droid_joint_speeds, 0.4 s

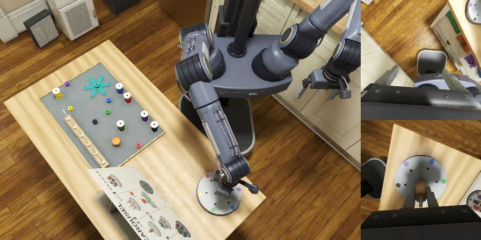R joints -6 58 10 68 -32 63 -38, 592 -107 85, 0 0 -100, 91 -41 0, 25. L joints -15 -4 2 114 -20 76 23, 318 205 294, 0 0 -100, 0 -100 0, 110. Torso joints 505. Base. Camera 874 -314 1185, -45 5 -89, 1 100 5

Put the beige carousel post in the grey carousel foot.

[-0.22, -0.01, -0.41, 0.00, 0.39, -0.09, 1.74, 1.00, 0.00, 0.00, 0.00, 0.00, 0.00, 0.00, 0.00, 0.00, 0.000, 0.000, 0.000, 0.000]
